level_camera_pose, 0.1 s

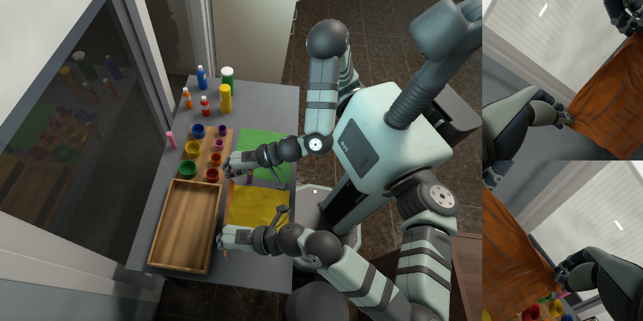R -19 705 357, -35 94 1, -94 -35 3, 0, tips 13 38 103, 17 50 106, 3 46 104, -11 42 102. L -30 708 172, -34 94 6, 93 34 -12, 0, tips 12 -34 106, 16 -44 106, 2 -42 107, -10 -38 103. Base. Camera 971, 1 87 50, 100 -1 0
R495676339465594501406465503000t500500500i500500500m500500500r500500500 L493677293466594506593534488000t500500500i500500500m500500500r500500500 B500500500

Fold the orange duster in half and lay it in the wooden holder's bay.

Rt502514494i499486495m500496498r500501500 L493677293466594506593534488001t503473490i501516494m502509495 B504502496
